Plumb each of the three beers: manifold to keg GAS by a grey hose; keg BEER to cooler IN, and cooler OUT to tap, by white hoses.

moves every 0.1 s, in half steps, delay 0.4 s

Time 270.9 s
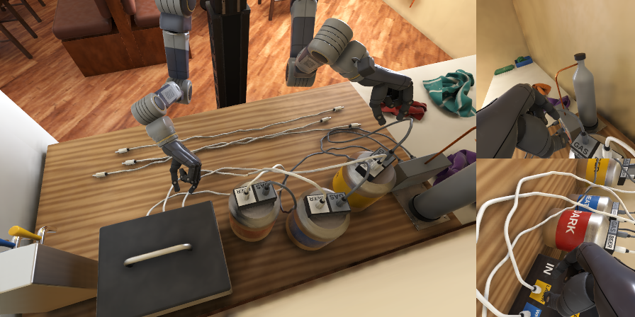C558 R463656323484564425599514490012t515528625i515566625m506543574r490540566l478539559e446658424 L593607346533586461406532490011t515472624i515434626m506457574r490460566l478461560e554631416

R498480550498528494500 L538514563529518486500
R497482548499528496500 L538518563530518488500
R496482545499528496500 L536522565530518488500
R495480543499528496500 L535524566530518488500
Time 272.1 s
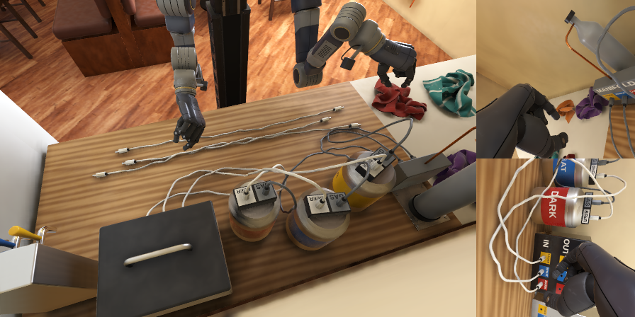C558 R459643354447564444573501432012t515528625i515566625m506543574r490540566l478539559e454663450 L617619389550586503427540555011t515472624i515434626m506457574r490460566l478461560e568651439

R495488526501528497500 L521532554529520493500
R496490523501526497500 L520528550529518493500
R497492519499524498500 L518524547529518493500
R498496516500522500500 L516520541526518494500
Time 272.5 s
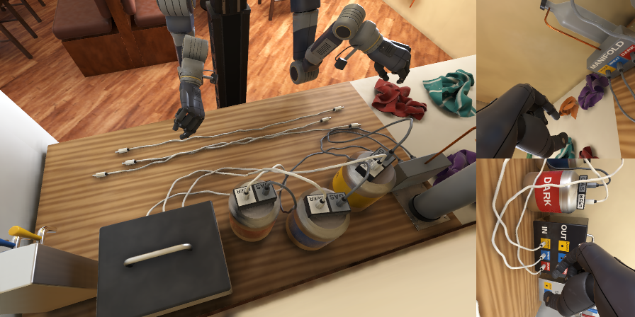C558 R458640361438565456556498417012t515528625i515566625m506543574r490540566l478539559e453663449 L624626402557581515439530573011t515472624i515434626m506457574r490460566l478461560e568657452

R499496513502518499500 L514518535524516495500
R498496516502514499500 L514514535517510495500
R496496517500512500500 L512512536512506497500
R498498518 L510508531506504498500
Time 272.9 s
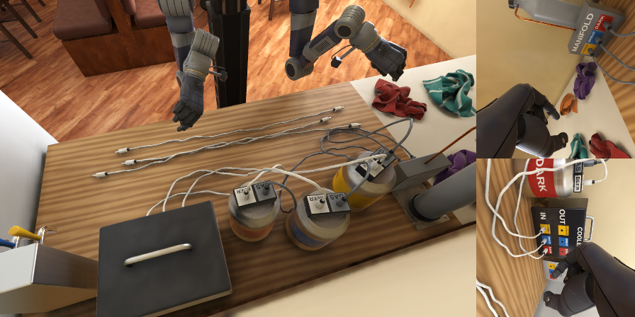C558 R457638367432566469539497408012t515528625i515566625m506543574r490540566l478539559e453662443 L629632414564573523452514587011t515472624i515434626m506457574r490460566l478461560e565661462

R500498515 L507504523502502499500
R497500510 L505502513
hold
L498500501
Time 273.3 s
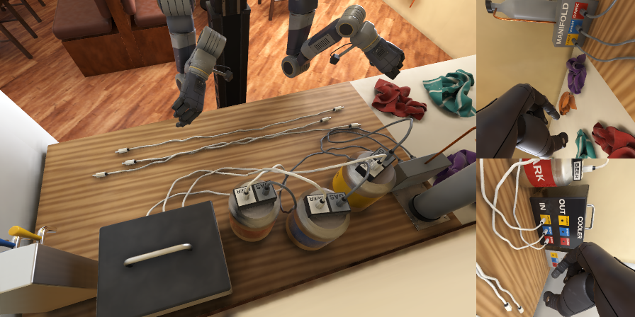C558 R456637370429567478527498404012t515528625i515566625m506543574r490540566l478539559e453662439 L632636422569567527460503592011t515472624i515434626m506457574r490460566l478461560e562662468

hold
hold
hold
hold
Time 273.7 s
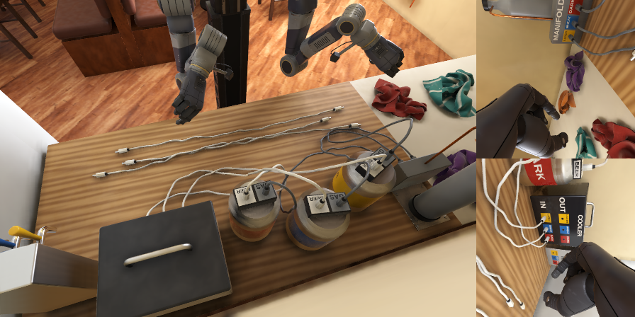C558 R456637372429567478527498404012t515528625i515566625m506543574r490540566l478539559e453662441 L633637424569567527461502592011t515472624i515434626m506457574r490460566l478461560e561662470

R496500501
hold
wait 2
B500497500
B500489500
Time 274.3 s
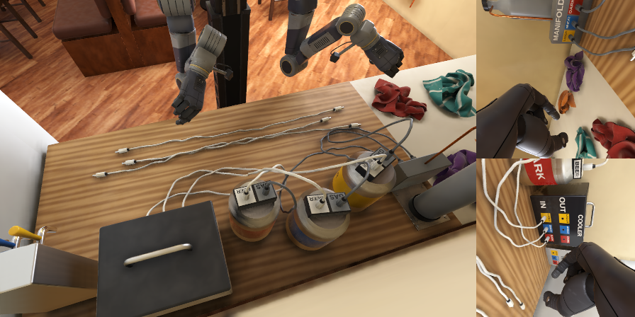C558 R456637372429567478527498404012t515528625i515566625m506543574r490540566l478539559e453662441 L633637424569567527461502592011t515472624i515434626m506457574r490460566l478461560e561662470

B500478500
B500466500
L487494499 B501456500
B501448500
B500442501
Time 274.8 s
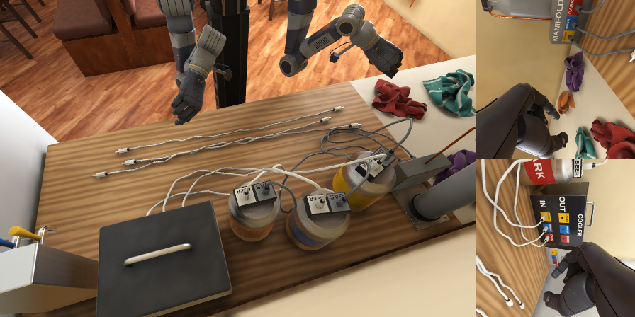C558 R455637372428566478527498404012t515528625i515566625m506543574r490540566l478539559e451662440 L632637424569567527461502592011t515472624i515434626m506457574r490460566l478461560e559662469

B500438501
B501436500
B501436500
B500439500
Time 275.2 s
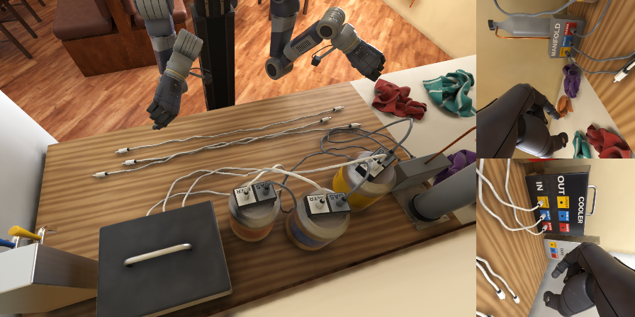C558 R436637366429567479527498404012t515528625i515566625m506543574r490540566l478539559e434662435 L613637418569567527461502592011t515472624i515434626m506457574r490460566l478461560e542662464

B500444500
B500451500
B500459500
B500469500
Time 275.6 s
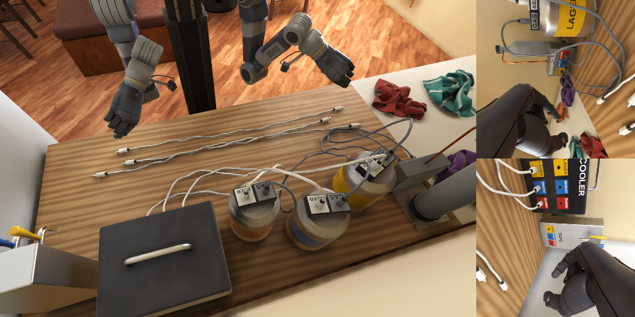C558 R410637358429567478527498404012t515528625i515566625m506543574r490540566l478539559e407662427 L586637411569567527461502592011t515472624i515434626m506457574r490460566l478461560e515662456

B500480500
R505498502500500500500 B500492500
hold
hold
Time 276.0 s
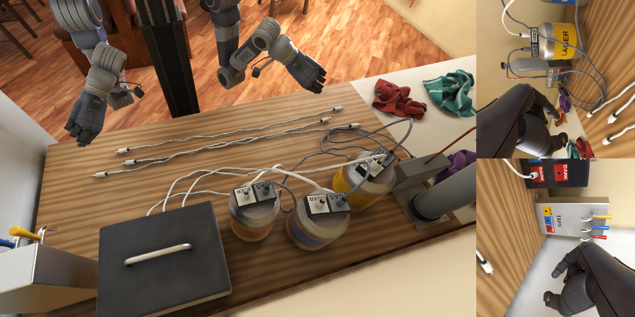C558 R387637351429567478527498404012t515528625i515566625m506543574r490540566l478539559e385662421 L564636404569567527461502592011t515472624i515434626m506457574r490460566l478461560e493662450

hold
hold
hold
L498498501
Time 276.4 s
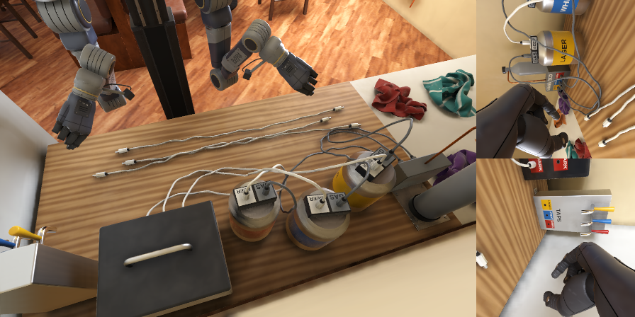C558 R383637350429567478527498404012t515528625i515566625m506543574r490540566l478539559e380662419 L560637403569567527461502592011t515472624i515434626m506457574r490460566l478461560e488662448

hold
hold
hold
R500512500 L512510504
